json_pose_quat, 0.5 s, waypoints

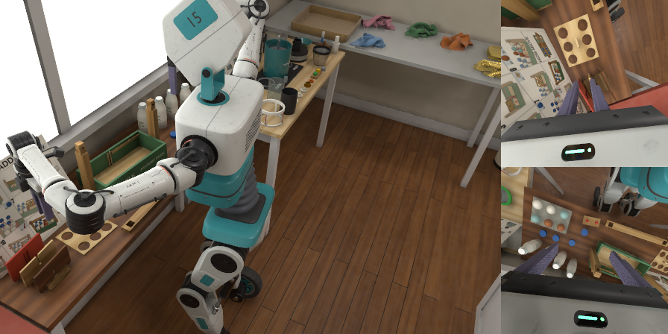R 310 -291 322, 0 0 -100, 0 100 0, 128. L 463 378 190, 0 -1 -100, -91 42 0, 28. Base. Camera -339 1110 1184, 18 -75 -64, -96 -29 6
{"right": {"position": [0.310, -0.291, 0.322], "rotation": [0.002, 0.000, 1.000, 0.000], "gripper": 0.128}, "left": {"position": [0.463, 0.378, 0.190], "rotation": [0.005, 0.539, -0.842, 0.003], "gripper": 0.028}, "base": [0.000, 0.000, 0.000]}

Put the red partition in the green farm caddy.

{"right": {"rotation": [0.002, 0.000, 1.000, -0.001]}, "left": {"position": [0.513, 0.487, 0.125], "rotation": [0.000, 0.677, -0.736, 0.001]}}
